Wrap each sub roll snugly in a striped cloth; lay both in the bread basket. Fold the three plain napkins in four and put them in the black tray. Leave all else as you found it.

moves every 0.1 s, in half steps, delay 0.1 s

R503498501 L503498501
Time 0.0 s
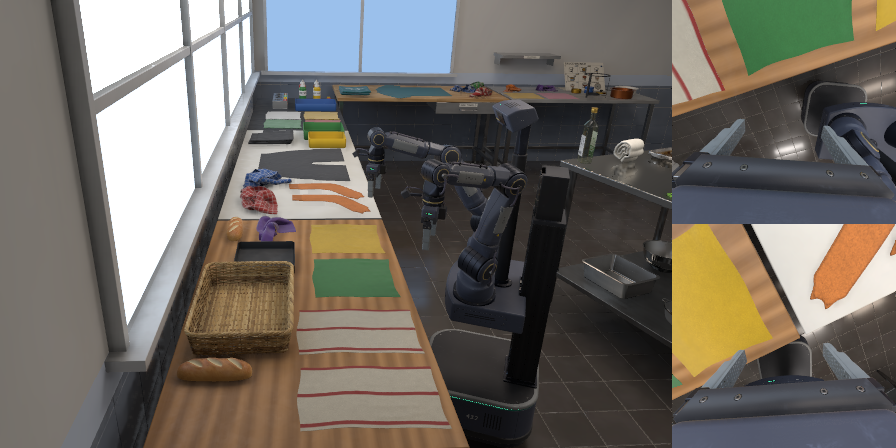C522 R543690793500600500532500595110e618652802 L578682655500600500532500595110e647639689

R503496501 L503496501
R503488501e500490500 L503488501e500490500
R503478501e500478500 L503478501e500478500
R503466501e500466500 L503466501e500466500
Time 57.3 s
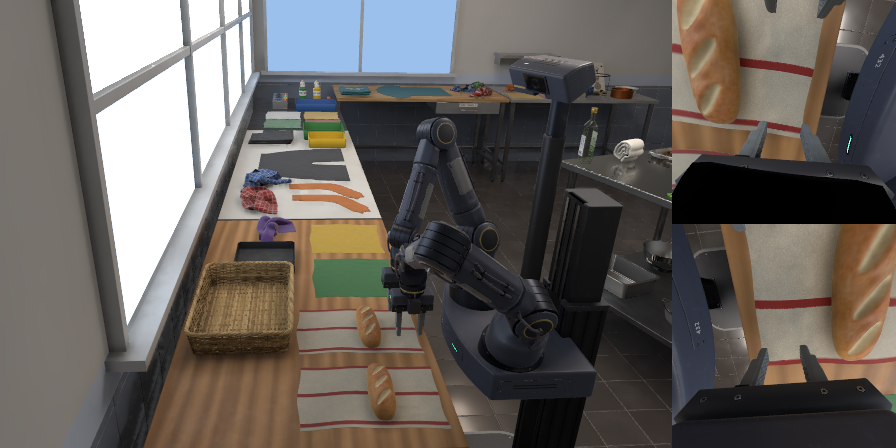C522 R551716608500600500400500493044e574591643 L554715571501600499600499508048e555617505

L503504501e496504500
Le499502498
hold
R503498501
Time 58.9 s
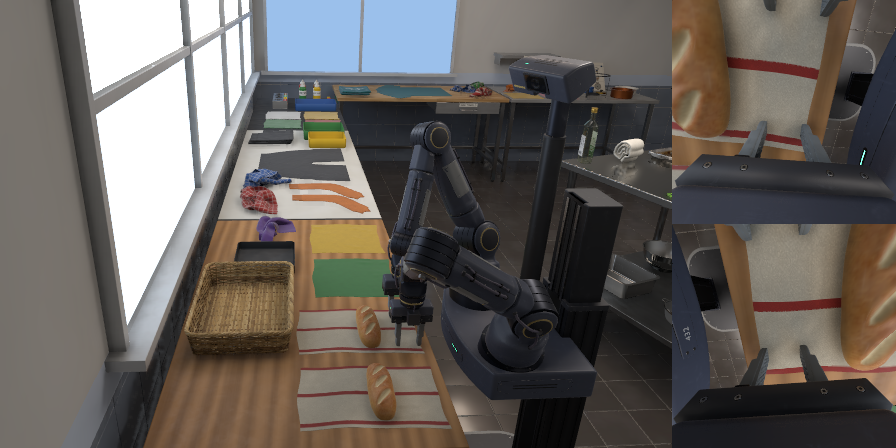C522 R552722608500600500400500493044e569593638 L554722572500600500600500507048e552620506

L502498499
hold
R500500500 L502500499
R500502500 L503502501
L503504501
R503504501 L500504500
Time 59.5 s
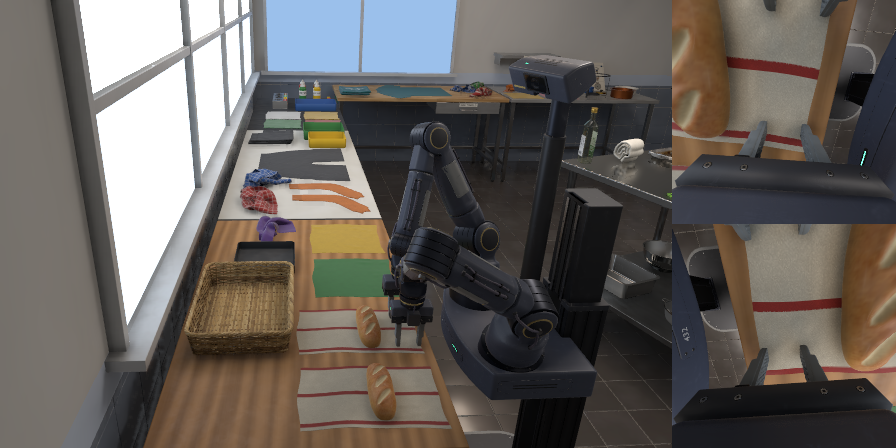C522 R552722608500600500400500493044e569593638 L554722572500600500600500507047e551620507

R503504501 L500504500
R502504499 L502504499500500500497
L502504499498500501496
L502504499498500501508
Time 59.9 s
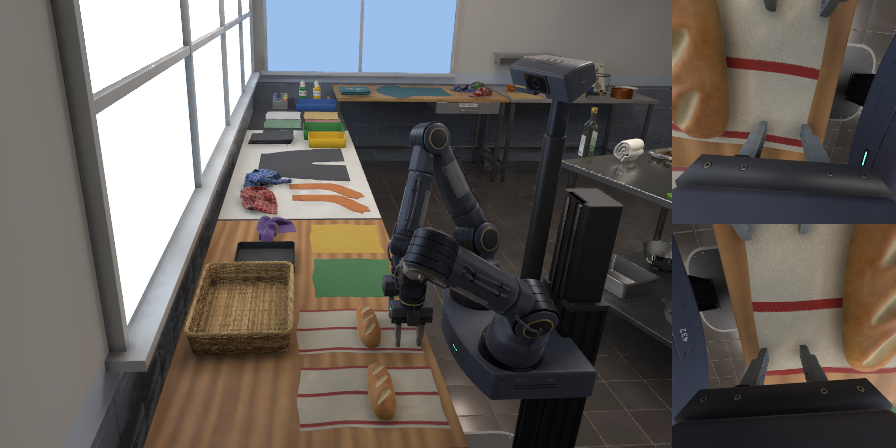C522 R552722608500600500400500493044e569593638 L554722572500600500600500507047e551620507

hold
L500504500
hold
hold
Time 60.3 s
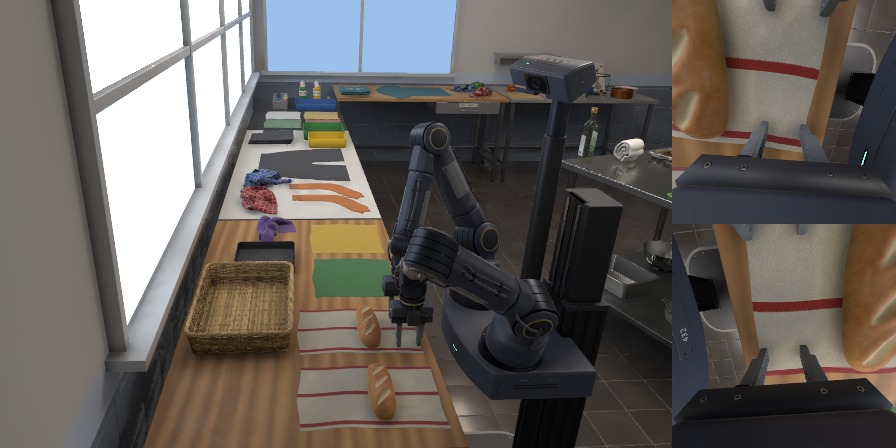C522 R552722608500600500400500493044e569593638 L554722572500600500600500507045e551620507

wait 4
R502502499
hold
hold
R502502499498500501497 L502502499501500502495
hold
R501504502500500500497
R501504502500500500497
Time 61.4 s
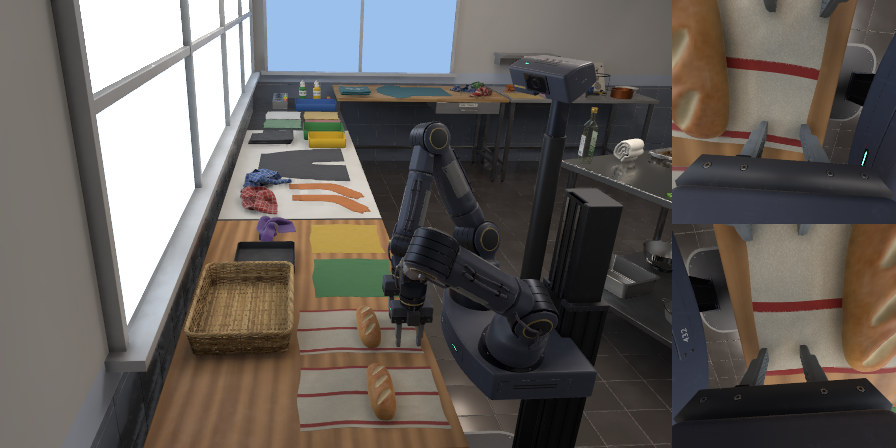C522 R552722607500600500400500493044e569593638 L554722572500600500600500507046e551620507

L500504500
R502502499 L500504500
R502502499500500500494 L500504500500500500495
hold
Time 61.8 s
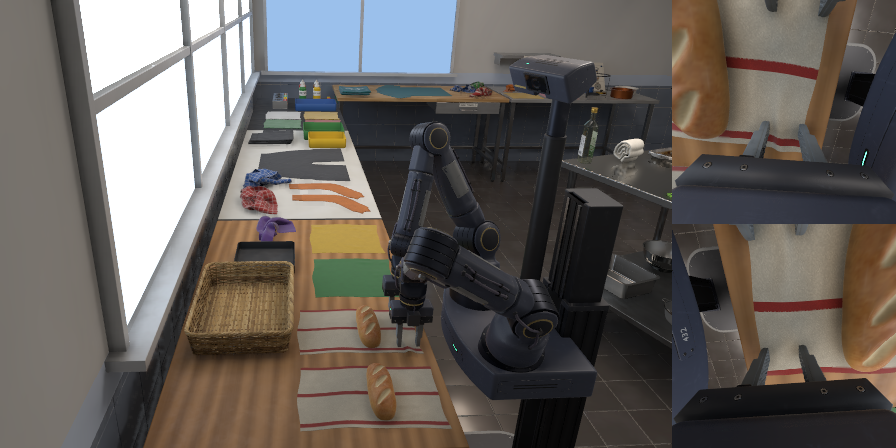C522 R552722607500600500400500493036e569593638 L554722572500600500600500507036e551620507

R501502502 L502502499
R501504502
R501504502500500500495 L500502500498500501494
L500504500
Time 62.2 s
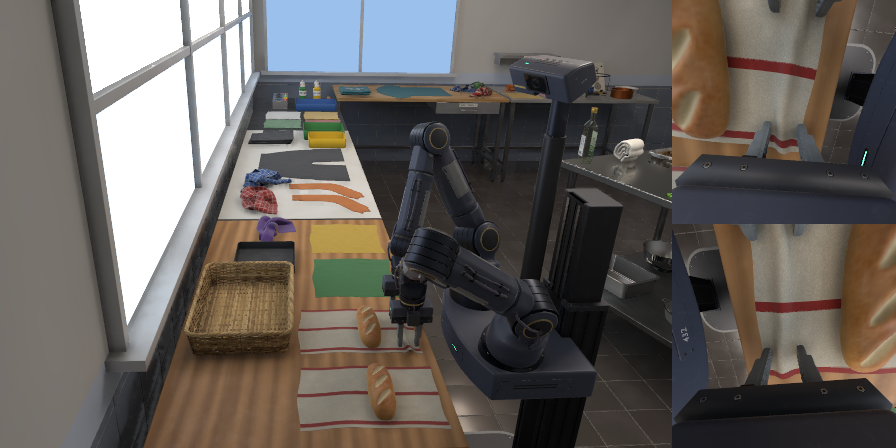C522 R552722607500600500400500492031e569593638 L554722572500600500600500507031e551620507

R503502501
hold
R501502502501500502495 L503502501501498502495
R501504502
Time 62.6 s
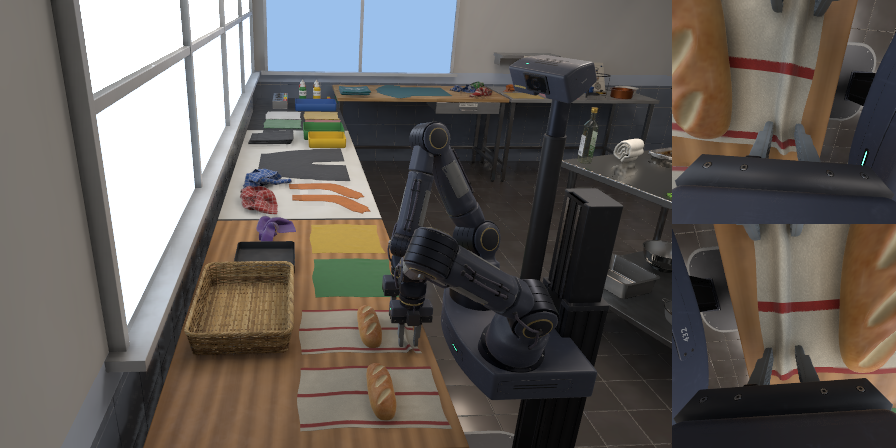C522 R552722607500600500400500492027e569593638 L554722572500600500600500507026e551620507

R501504502500500500500
L500504500
R501502502500500500494 L500504500500502500495
hold
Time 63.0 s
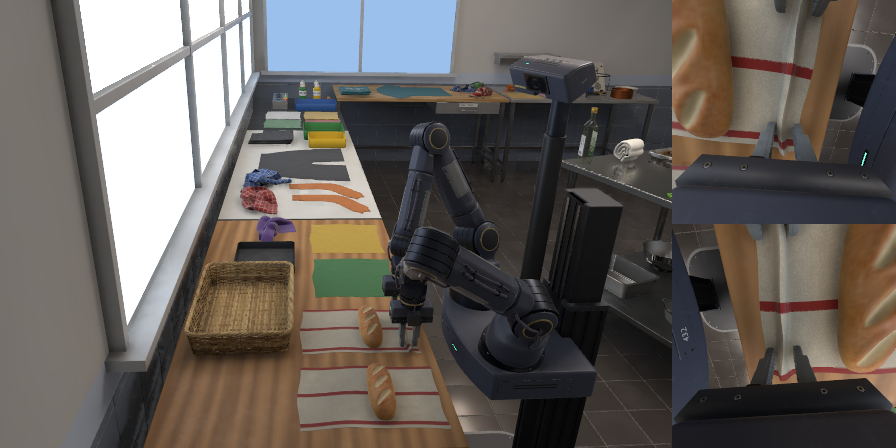C522 R552722608500600500400500492021e569593638 L554722572500600500600500508021e551620507

hold
R502504499 L502502499
R502504499500500500495 L502502499500498500495
hold
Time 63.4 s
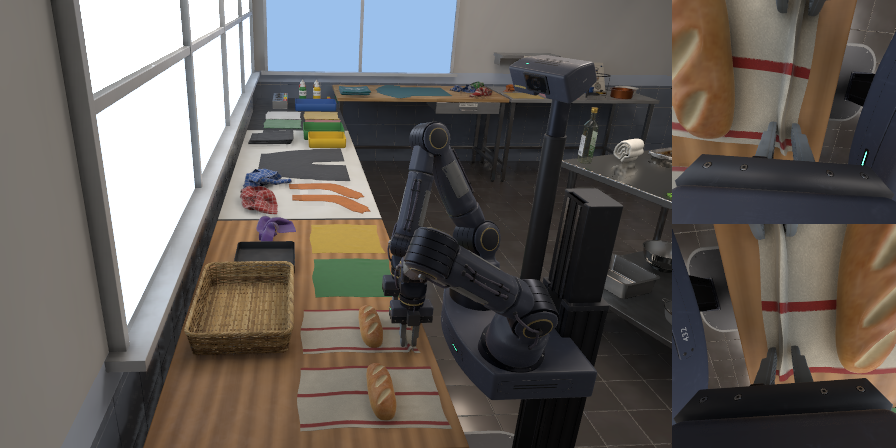C522 R552722607500600500400500492016e569593638 L554722572500600500600500507016e551620507

R501502502 L500504500
hold
R501502502501500502494 L500504500498500501494
R501504502 L500502500
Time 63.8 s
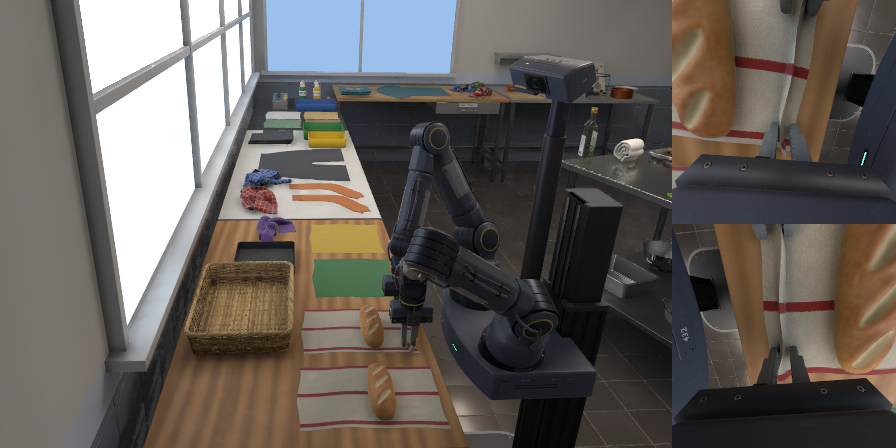C522 R552722607500600500400500492010e569593638 L554722572500600500600500508011e551620507

hold
hold
R503502501500500500497 L502504499501500502497
L502504499501500502497
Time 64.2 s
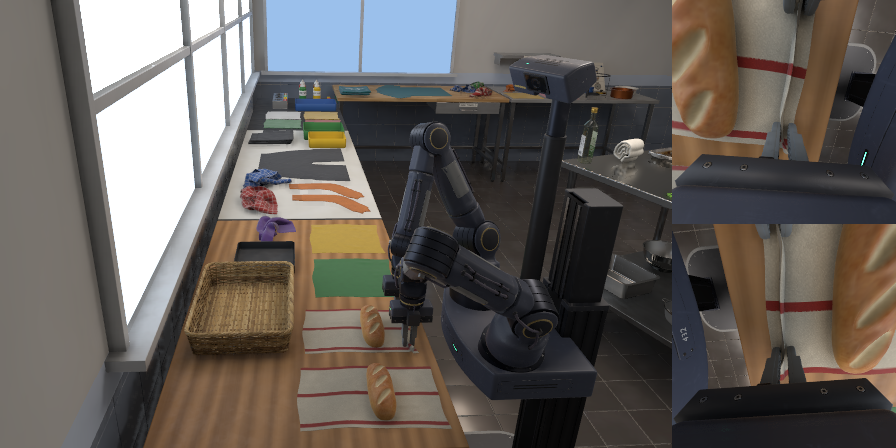C522 R552722608500600500400500492004e569593638 L554722572500600500600500508006e551620507

R500502500
hold
R500504500500500500495
L502502499
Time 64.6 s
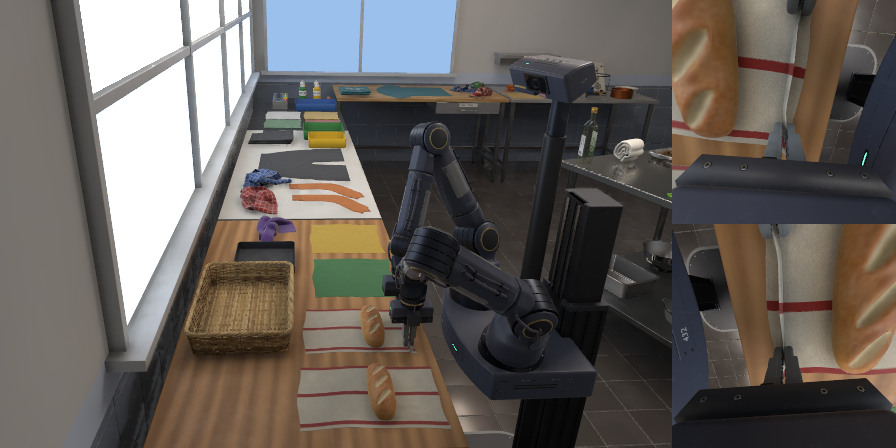C522 R552722608500600500400500492002e569593638 L554722572499600500600501508005e552620507

hold
R503502501
L502504499
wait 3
R502504499
L502502499
hold
L502504499
R503502501
hold
hold
L502502499
hold
R502504499 L502504499500500500495
hold
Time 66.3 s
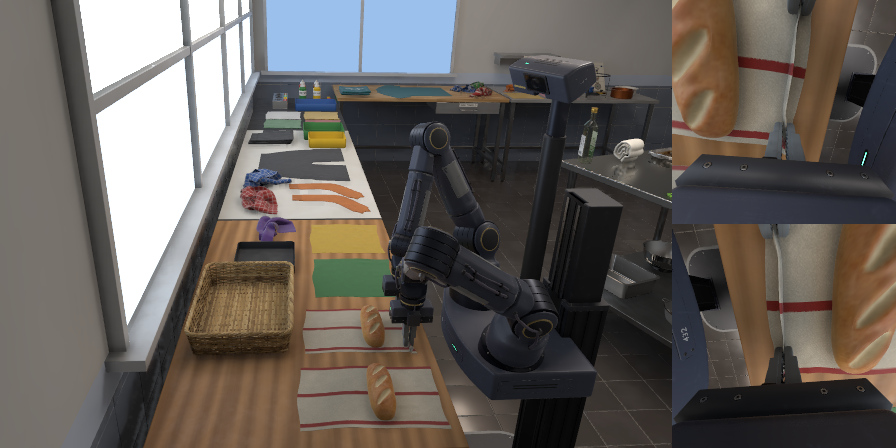C522 R552722607500600500400500492002e569593638 L554722572499600500600501508005e552620507

hold
R501502502
L502502499
hold
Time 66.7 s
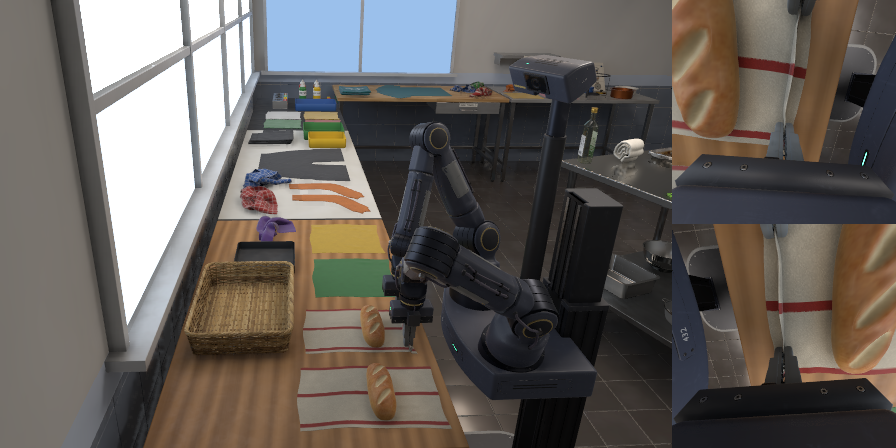C522 R552722608500600500400500492002e569593638 L554722572499600500600501508002e552620507

hold
R502504499 L502504499
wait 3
R500500500 L502500499
R498494501 L500494500
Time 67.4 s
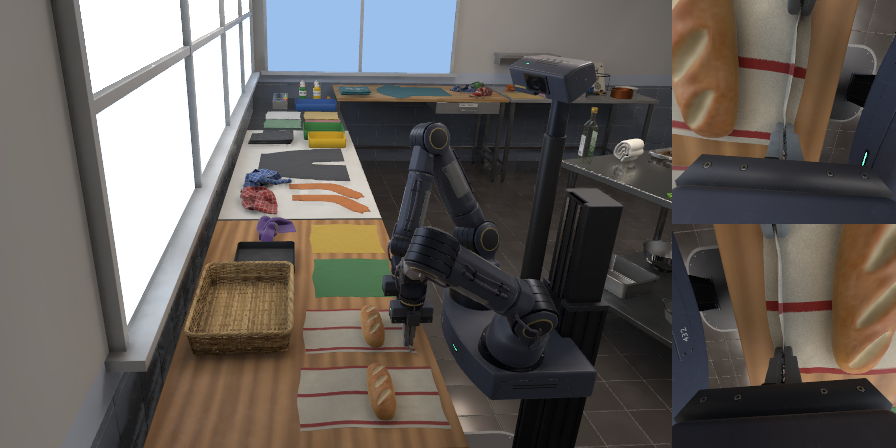C522 R552722608500600500400500492002e569593638 L554722572499600500600501508002e552620507

R496488500 L500488500499502498500
R493482500 L498480501
R490478499 L496476500
R490474499 L493474500
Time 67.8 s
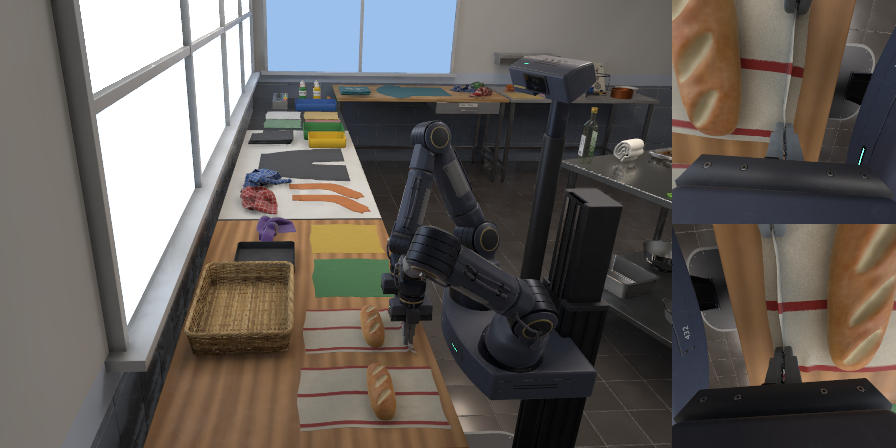C522 R551720608500600500400500492002e571592641 L553719572500600500600500507002e553618506

R490472499 L490474499
R489474498 L487474499
R487476499 L486478497
R486478500 L485480498
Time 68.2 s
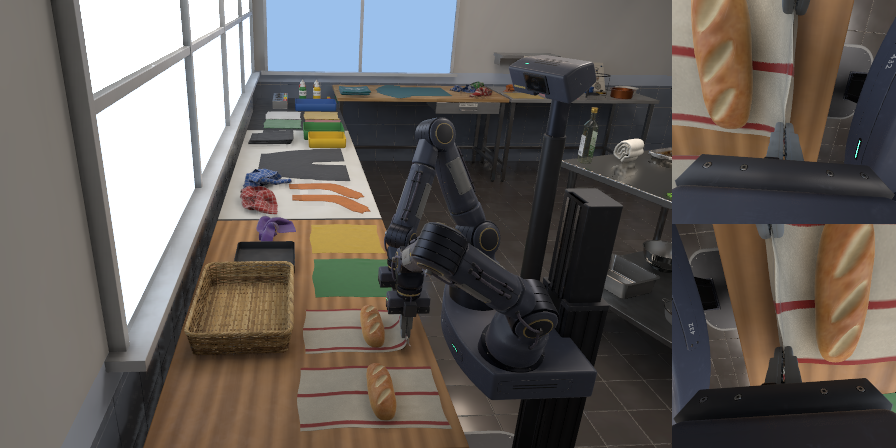C522 R548714607500600500400500492002e574591644 L551714571500600500600500507002e556616504

R483480499 L481480500
R480482498 L478482500
R477484498 L477484498
R476486499 L477486498
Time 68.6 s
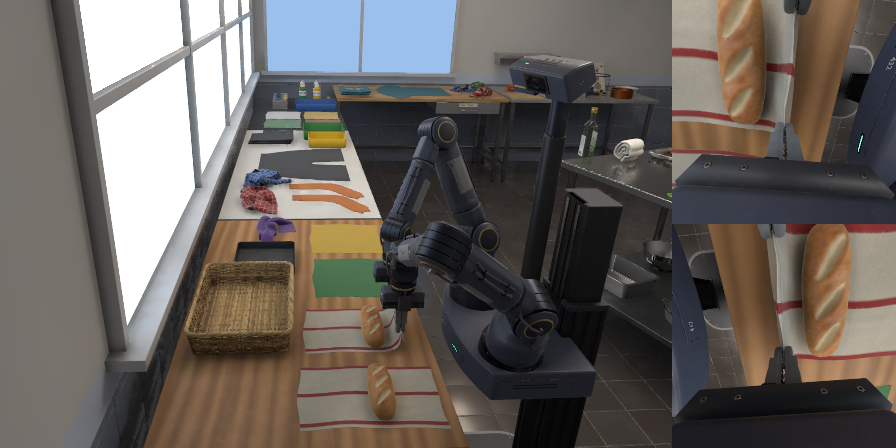C522 R544710607500600500400500492002e575591646 L546710571500600500600500507002e557615502

R476492499 L477492498
R476496499 L476496499e492514495
R475500497 L473500498
R475500497 L475502497
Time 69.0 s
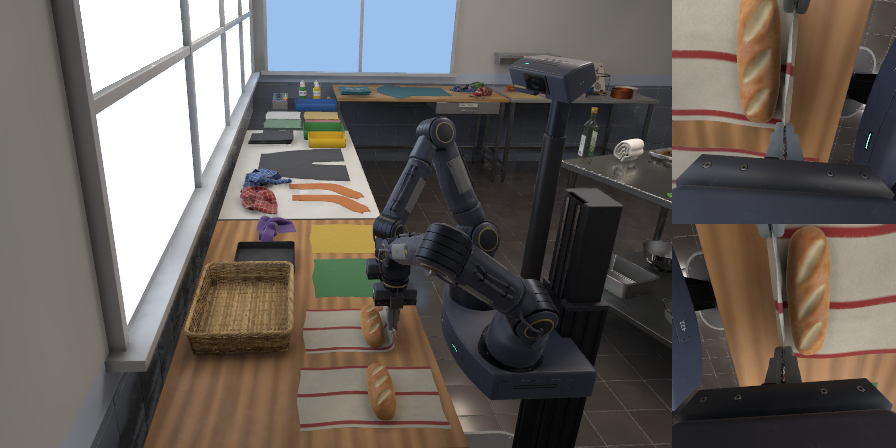C522 R538708607500600500400500492002e573592646 L541709571500600500600500507002e556617501

R477502498 L477502498
R480504498 L481504500
R486504500 L486504500
R490502499 L492504498
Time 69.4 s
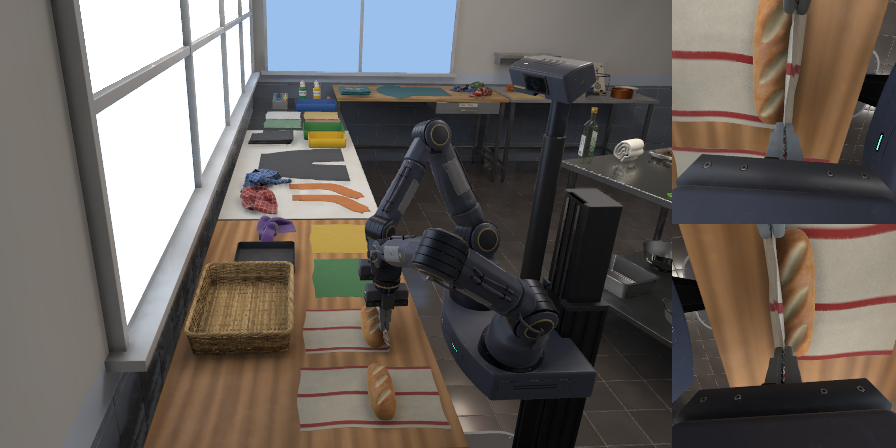C522 R533709606500600500400500492002e570594645 L536709570500600500600500507002e555619502

R497502499498500501500 L497502499
L500500500
hold
hold
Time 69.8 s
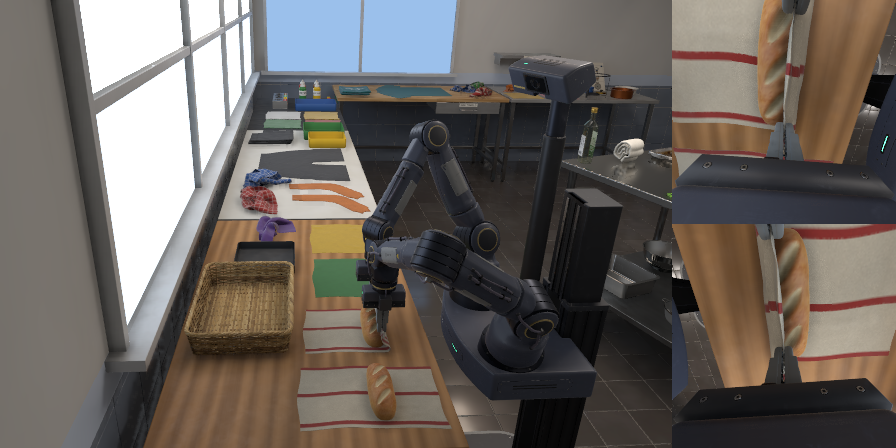C522 R532710606500600499400500492002e570594645 L535710570500600500600500507002e554619502

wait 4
R499500498 L497498499
R494500499 L493500500
R492500498503500501500 L490500499500498500500
R492500498503502501512 L492500498498498501512
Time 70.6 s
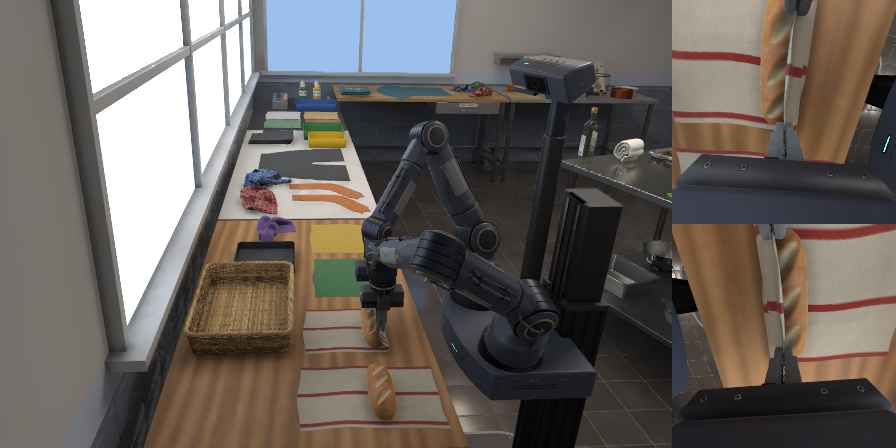C522 R531710606500600500400500492002e569594644 L533710570500600500600500507002e554620502

R494498499
R498498501500500500500
hold
R502500499
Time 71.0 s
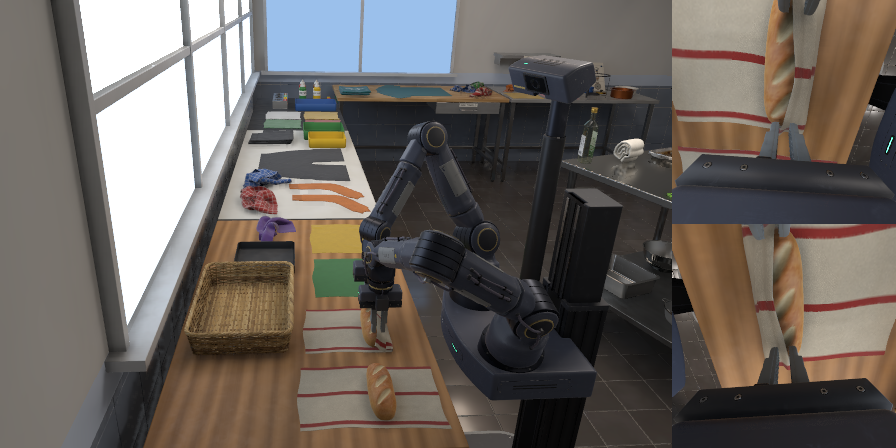C522 R530710606500600501400500493014e568594644 L533710570500600499600500508014e554620502

R499500498 L498498501
R494500499 L493498500
R490500499 L490500499
R486498500 L487500499
